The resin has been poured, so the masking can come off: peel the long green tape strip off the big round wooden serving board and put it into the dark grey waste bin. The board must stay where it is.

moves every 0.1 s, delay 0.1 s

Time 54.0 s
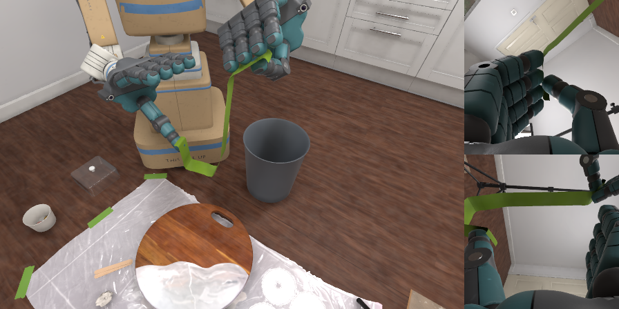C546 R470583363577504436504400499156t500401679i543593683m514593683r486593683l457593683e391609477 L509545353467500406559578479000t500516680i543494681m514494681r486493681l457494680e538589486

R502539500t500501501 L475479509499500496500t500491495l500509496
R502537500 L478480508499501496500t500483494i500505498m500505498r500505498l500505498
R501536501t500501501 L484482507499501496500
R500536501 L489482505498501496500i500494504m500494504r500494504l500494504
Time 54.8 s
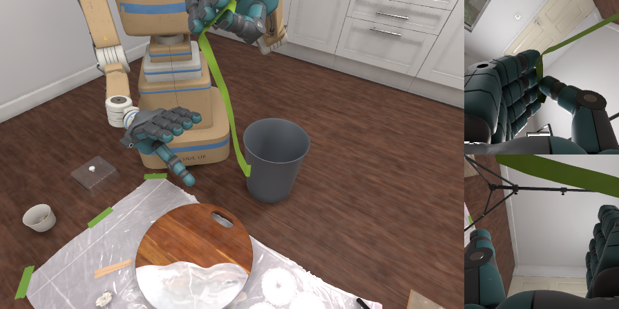C546 R470616362577501436501400500156t500403680i543593683m514593683r486593683l457593683e390612483 L497532357467500406567570477000t500508676i543487684m514487684r486487684l457487684e532587479

R486524506 L499492501499500497500i500510495m500510495r500511495l500510495
R480520508 L499494501499500497500
R476517509 L499496501499500497500i500511495m500511495r500511495l500511495
R474514510 L499497501499500498500i500513494m500513494r500513494l500513494
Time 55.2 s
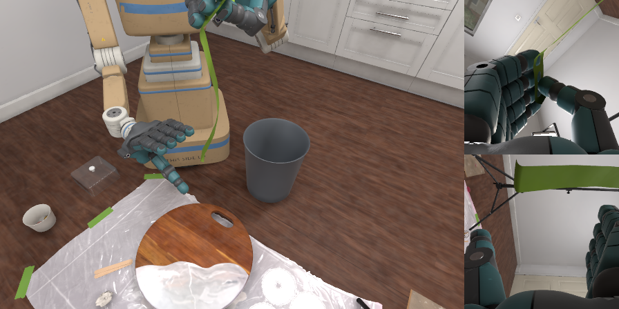C546 R464627364577502436502400499156t500404681i543593683m514593683r486593683l457593683e387614485 L497529357467500406571566475000t500508676i543488683m514488683r486488683l457488683e533585478

R475510510 L499497501499500498500i500513494m500513494r500513494l500513494
R479506509 Li500513494m500513494r500513494l500513494
R484501506 L499498501499500499500i500513494m500513494r500513494l500513494
R490499504 Li500513494m500513494r500513494l500513494
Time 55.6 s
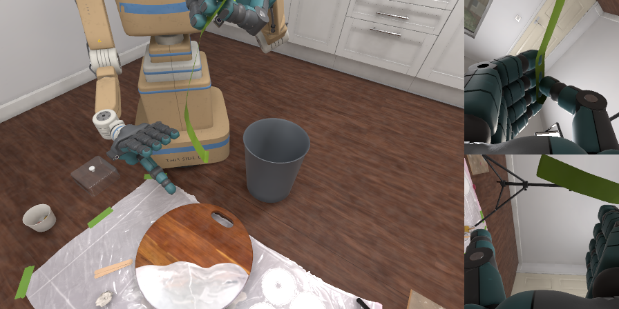C546 R454632368577502436502400499156t500404681i543593683m514593683r486593683l457593683e380616489 L497529357467500406572564475000t500509676i543490682m514490682r486490682l457490682e533585478

R496498502
hold
hold
hold
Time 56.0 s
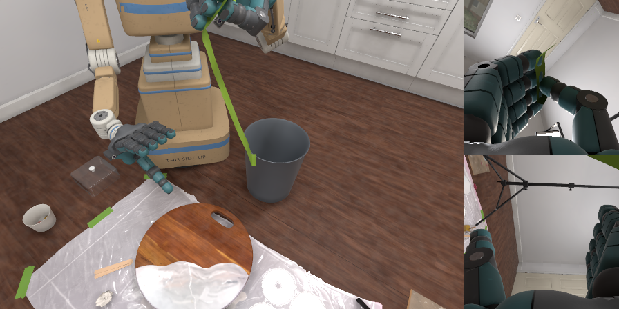C546 R452632368577502436502400499156t500404681i543593683m514593683r486593683l457593683e378617490 L497529357467500406572564474000t500510676i543491682m514491682r486491682l457491682e533585478

hold
hold
R500497501
hold
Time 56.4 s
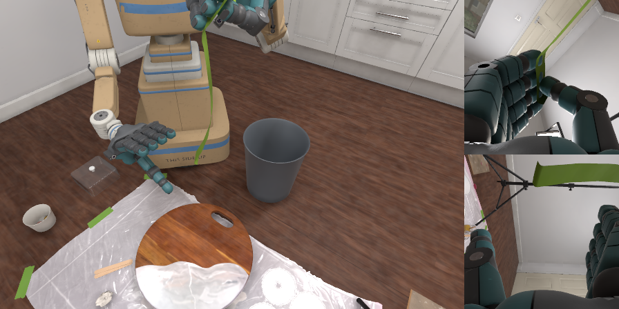C546 R452632368577502436502400499156t500404681i543593683m514593683r486593683l457593683e378617490 L497529357467500406572564474000t500510676i543491682m514491682r486491682l457491682e533585478

hold
L500499502500500499500
L500500503500501499500
L501501505500503498500
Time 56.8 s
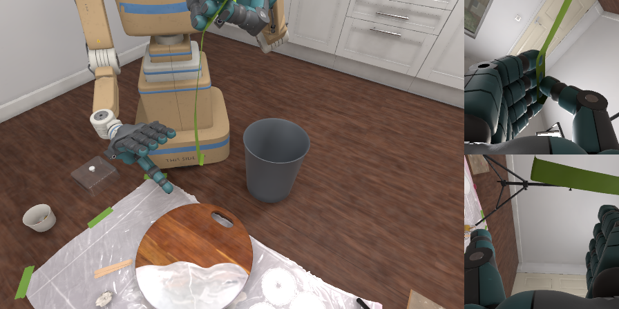C546 R452632368577502436502400499156t500404681i543593683m514593683r486593683l457593683e378617490 L497529357467500406573564474000t500510676i543491682m514491682r486491682l457491682e533585478

L503502506500504498500
L505505508500505497500
L505507510499506496500
L506507512499507496500
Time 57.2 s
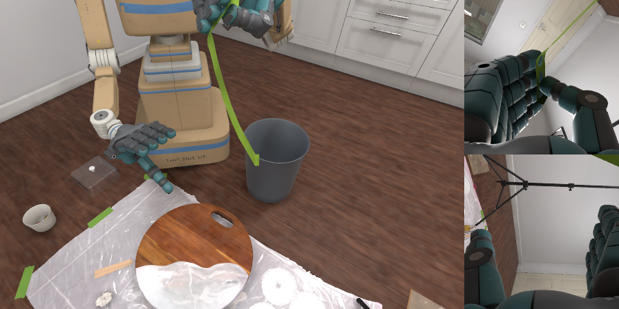C546 R452632368577502436502400499156t500404681i543593683m514593683r486593683l457593683e378617490 L499532360459501409573560468000t500510676i543491682m514491682r486491682l457491682e539585483

L508508514499508495500
L510509517499509495500
L511510520499509495500
L513511524498510494500
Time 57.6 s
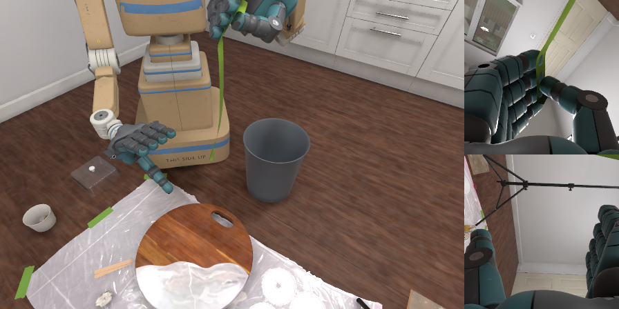C546 R452632369577502436502400499156t500404681i543593683m514593683r486593683l457593683e378617490 L503537366450503414573555459000t500510676i543491682m514491682r486491682l457491682e547583488

L515512527498511493500
L518512530498512494500
L518512532497513494500
L519511534496513494500
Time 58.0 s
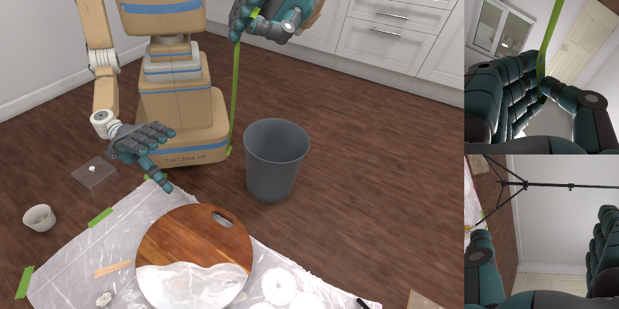C546 R452632369577502436502400499156t500404681i543593683m514593683r486593683l457593683e378617490 L510543379436506423570547446000t500510676i543491682m514491682r486491682l457491682e559579500

L519511536496513494500
L519511538495513494500
L520510539494513494500
L521509541493513494500
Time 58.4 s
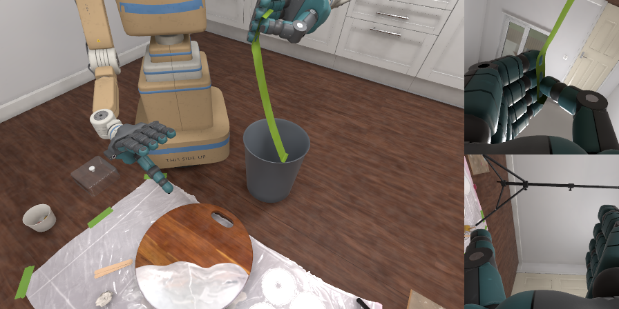C546 R452632369577502436502400499156t500404681i543593683m514593683r486593683l457593683e378617490 L519548395423507436562537430000t500510676i543491682m514491682r486491682l457491682e569572514

L521507543492514495500
L521506545491514496500
L522505546490514497500
L523505547491513498500
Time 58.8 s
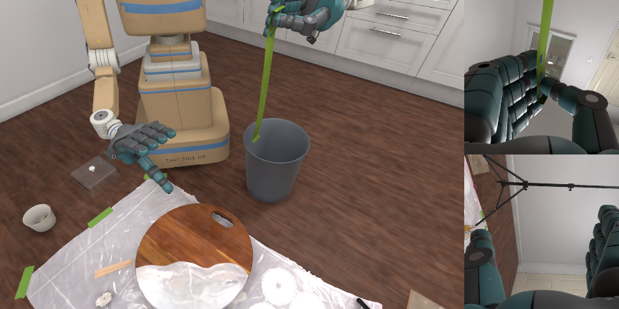C546 R452632369577502436502400499156t500404681i543593683m514593683r486593683l457593683e378617490 L530552416412505453547521414000t500510676i543491682m514491682r486491682l457491682e576561528

L523506547491513498500
L522508547491512499500
L521510545492511499500
L520513542494509499500
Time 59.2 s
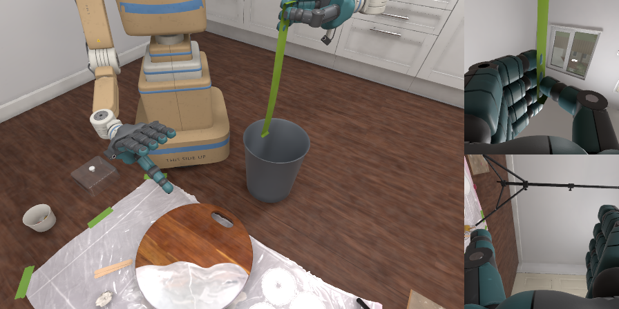C546 R452632369577502436502400499156t500404681i543593683m514593683r486593683l457593683e378617490 L539555433406502466534510406000t500510676i543491682m514491682r486491682l457491682e578556535

L518516538495508499500
L515521534495506500500
L513525530496504500500
L512529527
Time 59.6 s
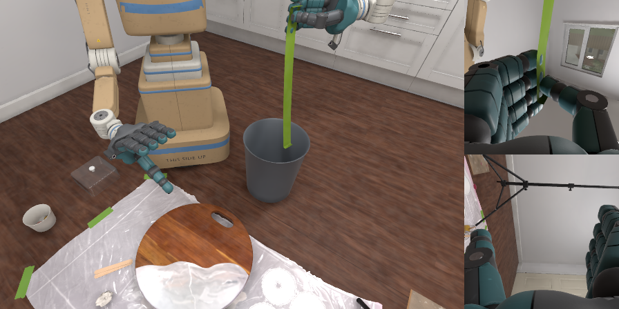C546 R452632369577502436502400499156t500404681i543593683m514593683r486593683l457593683e378617490 L547563448403500474526502403000t500510676i543491682m514491682r486491682l457491682e579555541

L510532523499501500500
L507537519499499500500
L505540516499497500500
L503543513499495500500
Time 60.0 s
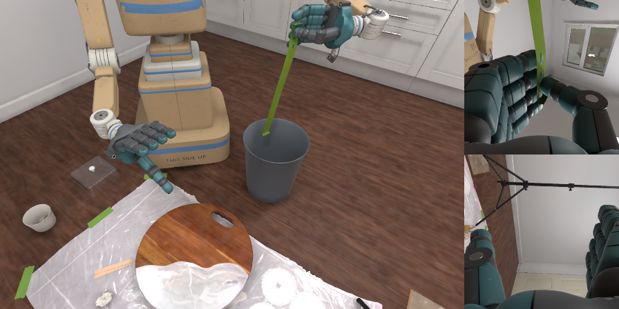C546 R452632369577502436502400499156t500404681i543593683m514593683r486593683l457593683e378617490 L552579457404499474526500404000t500510676i543491682m514491682r486491682l457491682e577561546

L501546510500494499500
L499549507500493499500
L497551506500492499500
L496551505500491499500
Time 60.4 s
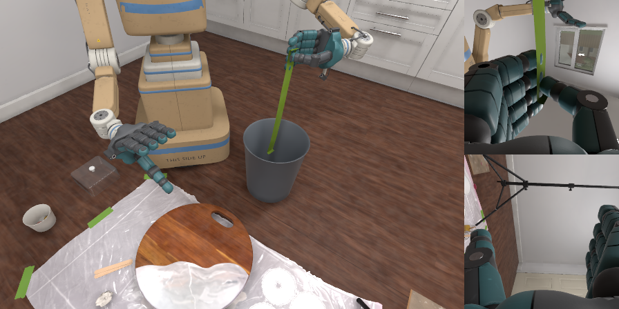C546 R452632369577502436502400499156t500404681i543593683m514593683r486593683l457593683e378617490 L553601461407498464536499407000t500510676i543491682m514491682r486491682l457491682e572572550

L496550505500490499500
L496549507501490499500
L496547507501491499500
L494543507501492499500
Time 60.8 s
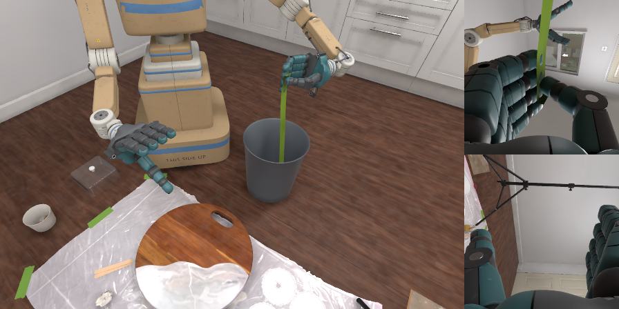C546 R452632369577502436502400499156t500404681i543593683m514593683r486593683l457593683e378617490 L551624463413498451549499413000t500510676i543491682m514491682r486491682l457491682e564585554

L493539507501493499500
L492535507501493499500
L492530506501494499500
L493525506501495499500
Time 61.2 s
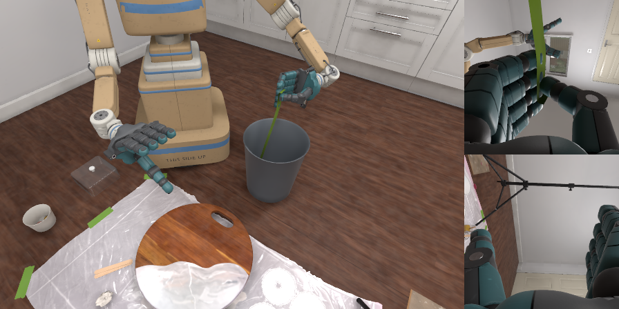C546 R452632369577502436502400499156t500404681i543593683m514593683r486593683l457593683e378617490 L549642465419499442558500419000t500510676i543491682m514491682r486491682l457491682e557594555

L494521505501496499500
L495517504501497499500
L496513502501497499500
L497508501
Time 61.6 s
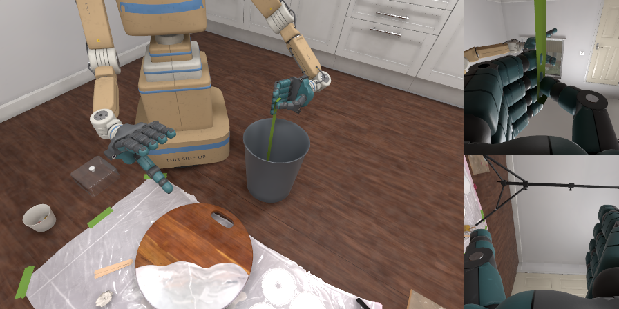C546 R452632369577502436502400499156t500404681i543593683m514593683r486593683l457593683e378617490 L546652467423500436564500423000t500510676i543491682m514491682r486491682l457491682e551600555

L498504502500498499500
L498500501
hold
hold
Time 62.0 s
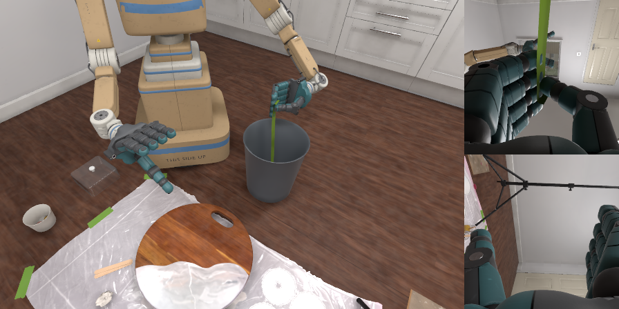C546 R452632369577502436502400499156t500404681i543593683m514593683r486593683l457593683e378617490 L546654467424501435565499424000t500510676i543491682m514491682r486491682l457491682e550600556

hold
Lt500496498i500501499m500501499r500502499l500501499
Lt500501500i500501500m500501500r500501500l500501500
Li500499500m500499500r500499500l500499500
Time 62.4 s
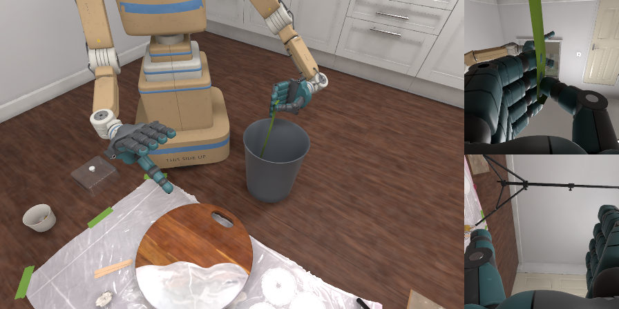C546 R452632369577502436502400499156t500404681i543593683m514593683r486593683l457593683e378617490 L546654467424501435565500424000t500510675i543490682m514490682r486490682l457490682e550600556

Lt500502501i500499500m500499500r500499500l500499500
Lt500502500i500498499m500498499r500498499l500498499
Lt500503500i500498499m500498499r500497499l500498499
Lt500513502i500489500m500489500r500488500l500489500
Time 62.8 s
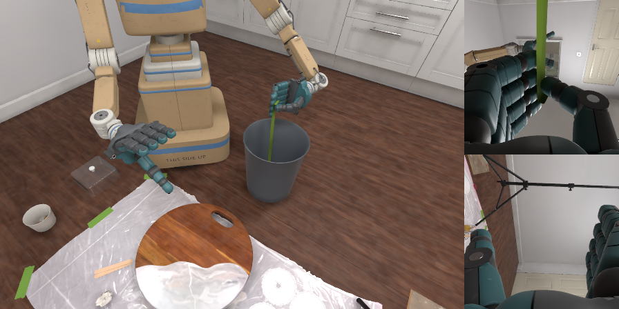C546 R452632369577502436502400499156t500404681i543593683m514593683r486593683l457593683e378617490 L546654467424501435565500424000t500512676i543488682m514488682r486488682l457488682e550600556

Lt500524503i500483501m500483501r500483501l500483501
Lt500531503i500483501m500483501r500482501l500483501
Lt500537502i500481501m500481501r500481501l500481501
Lt500541499i500480501m500480501r500480501l500480501
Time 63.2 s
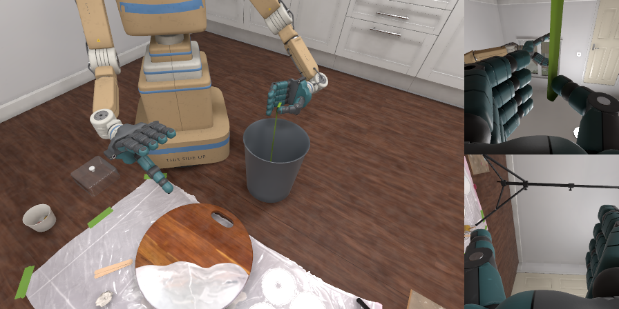C546 R452632369577502436502400499156t500404681i543593683m514593683r486593683l457593683e378617490 L546654467424501435565500424037t500534679i543471683m514471683r486471683l457471683e550600556

Lt500541496i500479500m500479500r500479500l500479500
Lt500539494i500480500m500480500r500480500l500480500
Lt500535492i500481500m500481500r500481500l500481500
Lt500531492i500481500m500481500r500481500l500481500
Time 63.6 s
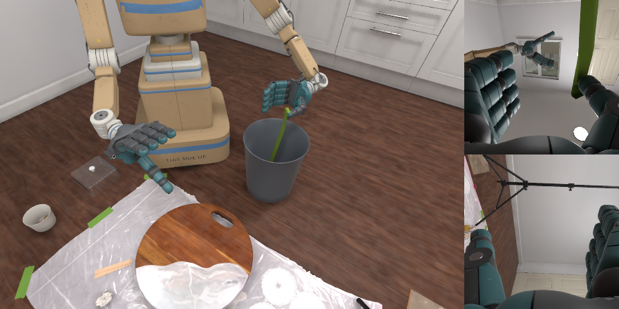C546 R452632369577502436502400499156t500404681i543593683m514593683r486593683l457593683e378617490 L546654467424501435565500424105t500577677i543446684m514446684r486446684l457446684e551600556

Lt500527493i500482500m500482500r500482500l500482500
Lt500521495i500484500m500484500r500484500l500484500
Lt500519496i500482500m500482500r500482500l500482500
Lt500516495i500486501m500486501r500486501l500486501
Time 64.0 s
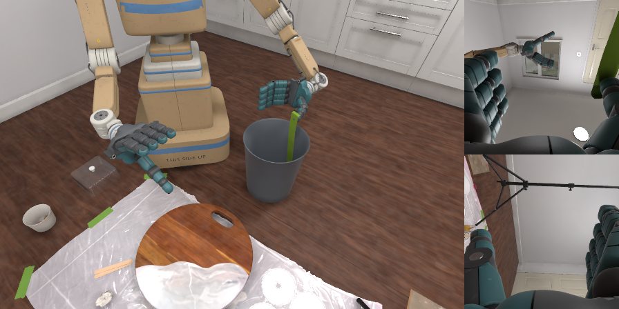C546 R452632369577502436502400499156t500404681i543593683m514593683r486593683l457593683e378617490 L546654467424501435565500424156t500609670i543422684m514422684r486422684l457422684e550600556

Lt500502503i500486500m500486500r500486500l500486500
Lt500493505i500491499m500491499r500491499l500491499
Lt500485510
Lt500484510
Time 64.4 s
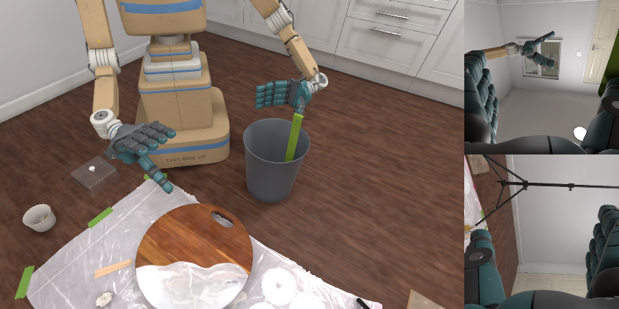C546 R452632369577502436502400499156t500404681i543593683m514593683r486593683l457593683e378617490 L546654467424501435565500424156t500612671i543408684m514408684r486408684l457408684e550600556

Lt500484509i500499500m500499500r500499500l500499500
Lt500487507
Lt500489505
Lt500492504
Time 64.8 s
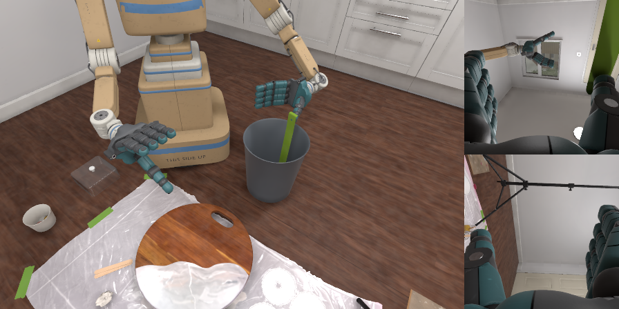C546 R452632369577502436502400499156t500404681i543593683m514593683r486593683l457593683e378617490 L546654467424501435565500424156t500597680i543407683m514407683r486407683l457407683e550600556

hold
hold
Lt500500501
Lt500501499
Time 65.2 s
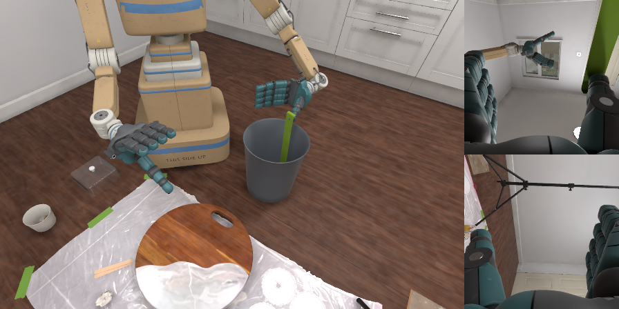C546 R452632369577502436502400499156t500404681i543593683m514593683r486593683l457593683e378617490 L546654467424501435565500424156t500591683i543407683m514407683r486407683l457407683e550600556

Lt500503499
Lt500503498
Lt500504498
Lt500504498
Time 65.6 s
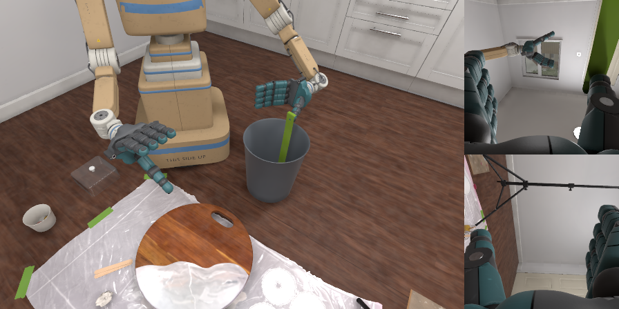C546 R452632369577502436502400499156t500404681i543593683m514593683r486593683l457593683e378617490 L546654467424501435565500424156t500593682i543407683m514407683r486407683l457407683e550600556

hold
Lt500503499
hold
hold
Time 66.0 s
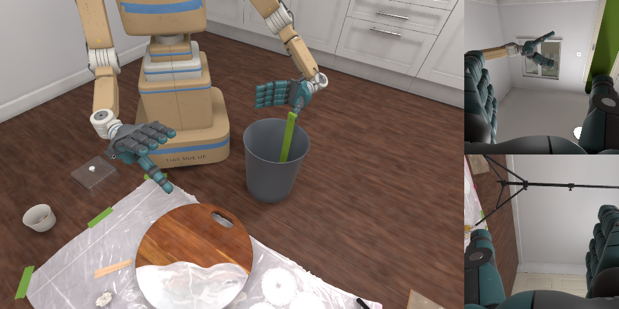C546 R452632369577502436502400499156t500404681i543593683m514593683r486593683l457593683e378617490 L546654467424501435565500424156t500597680i543407683m514407683r486407683l457407683e550600556

hold
hold
hold
hold
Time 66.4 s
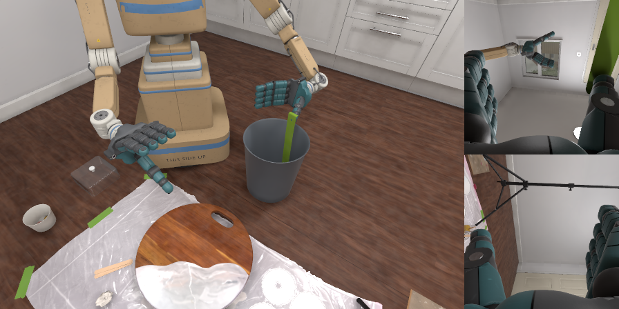C546 R452632369577502436502400499156t500404681i543593683m514593683r486593683l457593683e378617490 L546654467424501435565500424156t500598680i543407683m514407683r486407683l457407683e550600556

Lt500499500
hold
hold
hold
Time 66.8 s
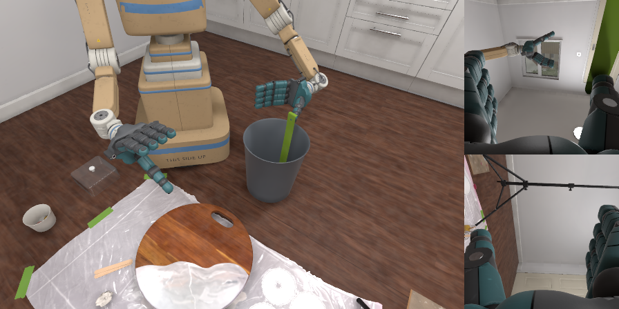C546 R452632369577502436502400499156t500404681i543593683m514593683r486593683l457593683e378617490 L546654467424501435565500424156t500596680i543407683m514407683r486407683l457407683e550600556

hold
hold
hold
hold
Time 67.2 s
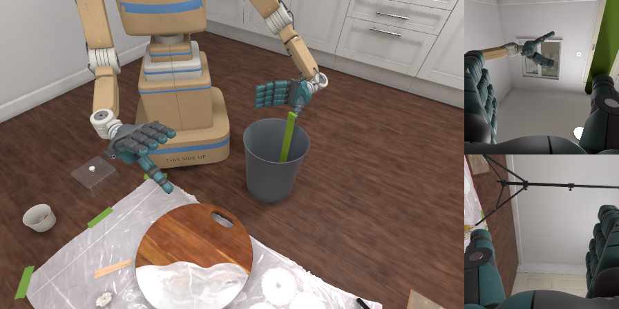C546 R452632369577502436502400499156t500404681i543593683m514593683r486593683l457593683e378617490 L546654467424501435565500424156t500596680i543407683m514407683r486407683l457407683e550600556

hold
hold
hold
hold
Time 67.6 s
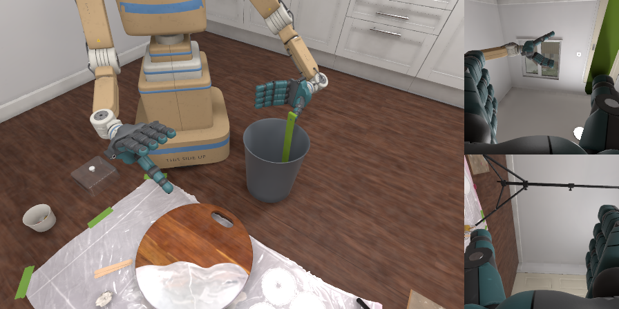C546 R452632369577502436502400499156t500404681i543593683m514593683r486593683l457593683e378617490 L546654467424501435565500424156t500596680i543407683m514407683r486407683l457407683e550600556

hold
hold
hold
hold
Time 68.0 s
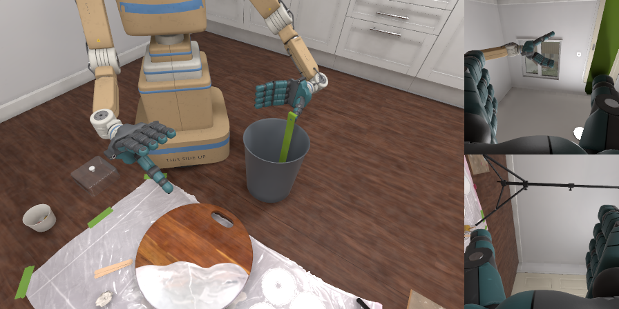C546 R452632369577502436502400499156t500404681i543593683m514593683r486593683l457593683e378617490 L546654467424501435565500424156t500596680i543407683m514407683r486407683l457407683e550600556

hold
Lt500500501
hold
hold
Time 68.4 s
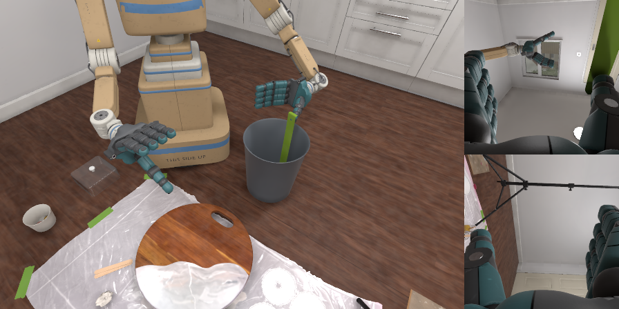C546 R452632369577502436502400499156t500404681i543593683m514593683r486593683l457593683e378617490 L546654467424501435565500424156t500597680i543407683m514407683r486407683l457407683e550600556

hold
hold
hold
hold
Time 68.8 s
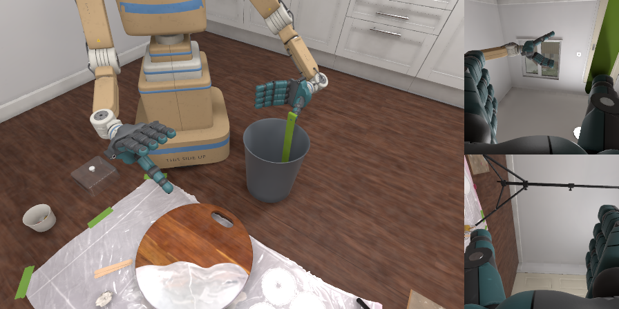C546 R452632369577502436502400499156t500404681i543593683m514593683r486593683l457593683e378617490 L546654467424501435565500424156t500597681i543407683m514407683r486407683l457407683e550600556

hold
Lt500510494i500500499m500500499r500500499l500500499
Li500501499m500501499r500501499l500501499
Li500515505m500515505r500515505l500515505
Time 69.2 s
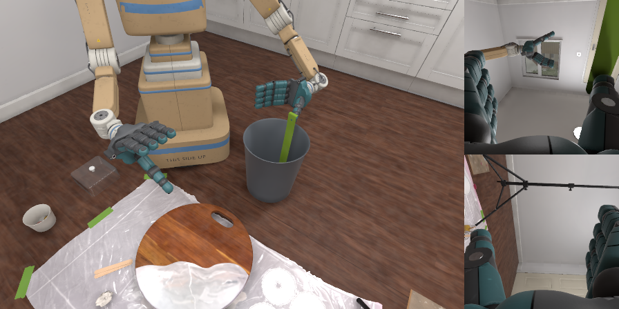C546 R452632369577502436502400499156t500404681i543593683m514593683r486593683l457593683e378617490 L546654467424501435565500424156t500600679i543407683m514407683r486407683l457407683e550600556

Li500515505m500515505r500515505l500515505
Li500515504m500515504r500515504l500515504
Li500515503m500515503r500515503l500515503
Lt500496503i500515503m500515503r500515503l500515503
